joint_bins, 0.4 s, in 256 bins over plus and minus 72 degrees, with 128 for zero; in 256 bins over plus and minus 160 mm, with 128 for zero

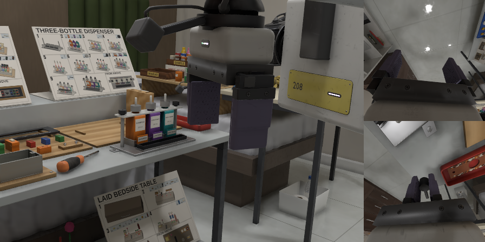R joints 78 136 -107 124 83 -64 -17, 70 -605 79, 0 0 -100, 10 -100 0, 21. L joints 107 60 -95 102 101 -98 42, 506 347 294, 0 0 -100, 0 -100 0, 94. Torso joints 297. Base. Camera 719 740 400, -37 -90 -23, -93 38 4

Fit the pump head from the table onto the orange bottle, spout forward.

123 116 162 134 145 105 204 1 128 128 128 128 128 128 128 255 127 128 128 128
